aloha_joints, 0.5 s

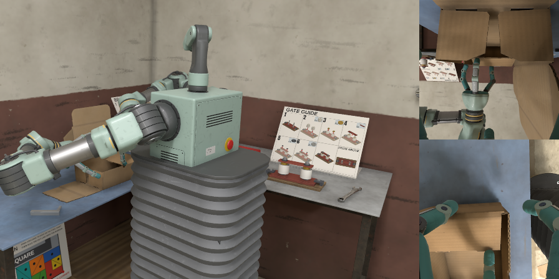R joints 99 25 -107 116 -124 104 90, 425 -123 82, 5 -21 -98, -85 51 -15, 101, tips 0 -56 147, 51 30 146, -52 30 145. L joints 54 52 -62 104 -73 59 42, 464 90 113, 0 -91 -41, 86 21 -47, 142, tips 0 105 131, 84 -49 137, -85 -49 137. Torso joints 338. Base. Camera -713 1006 590, 54 -80 -25, -82 -57 6
[0.945, 0.899, -1.089, 1.815, -1.272, 1.034, 0.734, 1.00, 0.000, 0.105, 0.131, 0.084, -0.049, 0.137, -0.085, -0.049, 0.137, 1.733, 0.430, -1.873, 2.033, -2.164, 1.824, 1.563, 0.71, 0.000, -0.056, 0.147, 0.051, 0.030, 0.146, -0.052, 0.030, 0.145, 0.338, 0.000, 0.000, 0.000]

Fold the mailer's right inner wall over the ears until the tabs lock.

[1.086, 0.921, -1.193, 1.844, -1.419, 1.097, 1.049, 1.00, 0.000, 0.104, 0.131, 0.065, -0.038, 0.146, -0.067, -0.038, 0.146, 1.726, 0.406, -1.870, 2.018, -2.164, 1.826, 1.572, 0.75, 0.000, -0.060, 0.146, 0.052, 0.031, 0.147, -0.052, 0.030, 0.146, 0.338, 0.000, 0.000, 0.000]
